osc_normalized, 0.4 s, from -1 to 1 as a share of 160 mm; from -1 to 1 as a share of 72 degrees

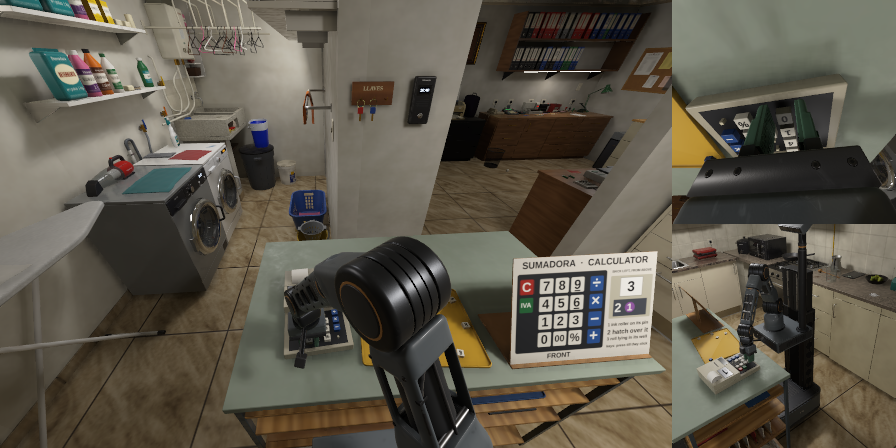R 391 204 55, 1 0 -100, -7 100 0, 28. Base. Camera 28 159 702, 82 -7 -57, -9 -100 0

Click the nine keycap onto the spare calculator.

[0.001, 0.001, 0.023, 0.000, 0.000, 0.000, 0.51, 0.000, 0.000, 0.000]
